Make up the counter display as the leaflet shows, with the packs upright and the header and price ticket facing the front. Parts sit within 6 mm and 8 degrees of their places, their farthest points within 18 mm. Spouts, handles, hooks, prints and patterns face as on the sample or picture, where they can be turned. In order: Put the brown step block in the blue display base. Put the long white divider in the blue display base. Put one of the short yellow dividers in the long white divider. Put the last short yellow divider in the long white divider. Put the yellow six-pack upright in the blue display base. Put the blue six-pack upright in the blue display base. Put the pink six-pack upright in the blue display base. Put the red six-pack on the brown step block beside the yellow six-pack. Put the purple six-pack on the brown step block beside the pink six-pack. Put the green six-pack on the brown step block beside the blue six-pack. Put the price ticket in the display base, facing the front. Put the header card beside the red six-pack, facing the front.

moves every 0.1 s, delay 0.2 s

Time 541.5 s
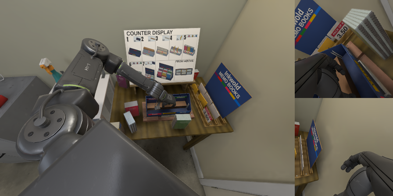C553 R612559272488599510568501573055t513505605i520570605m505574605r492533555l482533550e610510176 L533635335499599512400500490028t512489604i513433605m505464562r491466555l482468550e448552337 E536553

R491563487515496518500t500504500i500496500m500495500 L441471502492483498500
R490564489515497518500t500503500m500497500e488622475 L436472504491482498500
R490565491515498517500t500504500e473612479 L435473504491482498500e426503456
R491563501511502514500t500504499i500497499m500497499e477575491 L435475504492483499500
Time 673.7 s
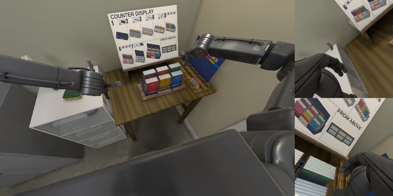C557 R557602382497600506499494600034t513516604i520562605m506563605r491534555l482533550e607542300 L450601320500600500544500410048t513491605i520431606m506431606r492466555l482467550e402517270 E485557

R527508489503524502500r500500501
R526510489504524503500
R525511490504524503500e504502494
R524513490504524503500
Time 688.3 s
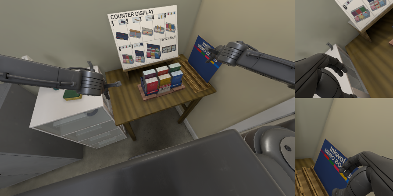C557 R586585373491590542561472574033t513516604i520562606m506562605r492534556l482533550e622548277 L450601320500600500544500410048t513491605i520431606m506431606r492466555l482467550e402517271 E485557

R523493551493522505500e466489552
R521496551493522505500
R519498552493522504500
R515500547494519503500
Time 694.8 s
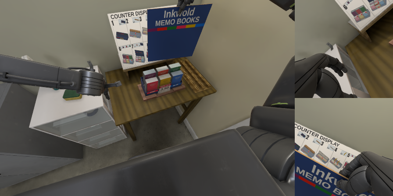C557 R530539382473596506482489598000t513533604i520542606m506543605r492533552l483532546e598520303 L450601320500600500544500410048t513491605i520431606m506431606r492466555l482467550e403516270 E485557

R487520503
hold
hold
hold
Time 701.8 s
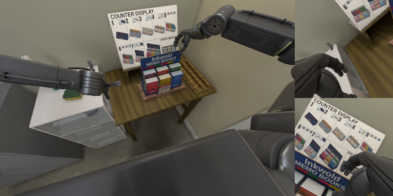C557 R539574375471596502469489594040t512513604i520566605m506566605r492533555l482533550e610538296 L450601320500600500544500410048t513491605i520431606m506431606r492466555l482467550e402516270 E485557

hold
hold
hold
hold
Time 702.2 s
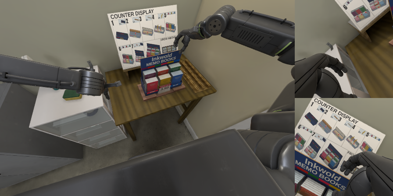C557 R539574374471596502469489594040t512513604i520566605m506566605r492533555l482533550e610538296 L450601320500600500544500410048t513491605i520431606m506431606r492466555l482467550e402516270 E485557

hold
hold
hold
hold
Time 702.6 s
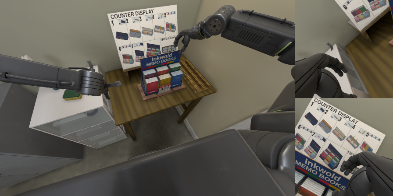C557 R539574374471596502469489594040t512513604i520566605m506566605r492533555l482533550e610538296 L450601320500600500544500410048t513491605i520431606m506431606r492466555l482467550e402516270 E485557

done
